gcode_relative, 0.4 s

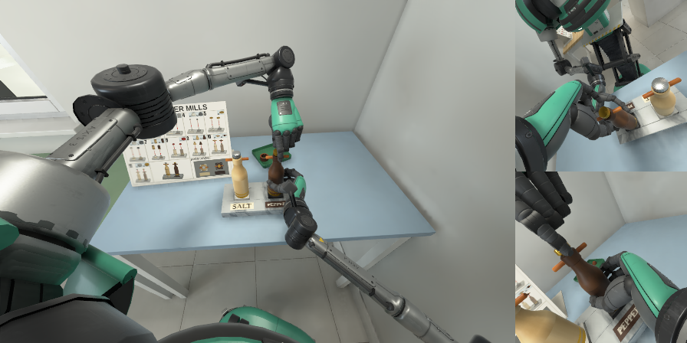R 500 122 115, 50 79 -35, 85 -52 5, 46, tips 15 14 124, 21 76 125, 4 75 125, -12 72 122, -28 90 109. L 500 129 224, 0 0 -100, 88 48 0, 32, tips 16 -15 124, 15 -80 126, 6 -44 74, -10 -39 65, -22 -39 57. Base. Head 21 40. Camera 113 31 528, 66 28 -70, 36 -93 -3

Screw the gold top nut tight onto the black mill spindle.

T1 G91 G1 X0.0 Y0.0 Z0.0 A0.0 B0.0 C0.0 S31.7
T2 G91 G1 X-5.1 Y1.5 Z33.8 A0.0 B0.0 C0.0 S31.8
T2 M100 (ring) 0.1 -1.1 1.3
T2 M100 (little) -0.2 0.1 2.2
